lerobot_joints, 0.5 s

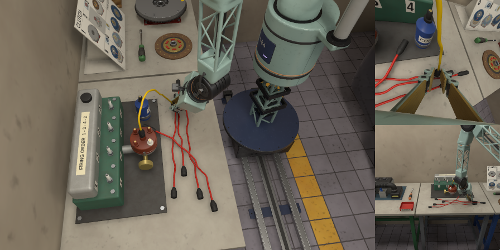R joints -31 53 127 -83 32 -34, 612 136 46, 21 -49 -85, -56 -77 30, 20. Torso joints 221. Base. Camera 809 826 991, -19 -51 -84, -94 34 0
{"j1.pos": -30.6, "j2.pos": 53.2, "j3.pos": 126.8, "j4.pos": -83.0, "j5.pos": 32.3, "j6.pos": -34.4, "grip.pos": 12, "t1.pos": 221.4, "forward.pos": 0.0, "left.pos": 0.0, "turn_left.pos": 0.0}

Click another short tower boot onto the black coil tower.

{"j1.pos": -29.7, "j2.pos": 47.3, "j3.pos": 128.6, "j4.pos": -91.2, "j5.pos": 35.0, "j6.pos": -28.5, "grip.pos": 0, "t1.pos": 221.4, "forward.pos": 0.0, "left.pos": 0.1, "turn_left.pos": 0.0}
